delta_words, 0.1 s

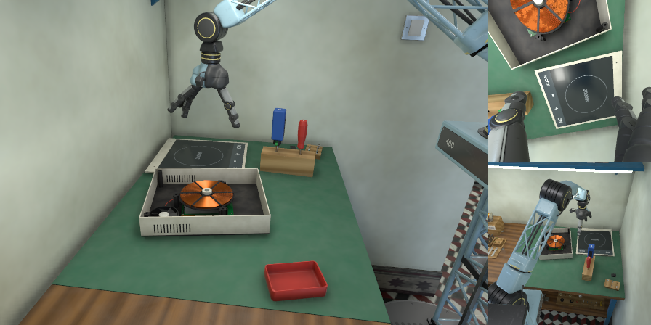R -101 347 1073, -3 100 4, -95 -4 32, 152, tips 0 -93 176, 30 124 157, 0 91 178, -30 125 157. Base. Camera 557, 2 43 90, 100 -4 0

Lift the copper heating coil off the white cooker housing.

R left 39 down 1 near 45 cw 1t500500500i500499501m500500500r500499500 B500500500
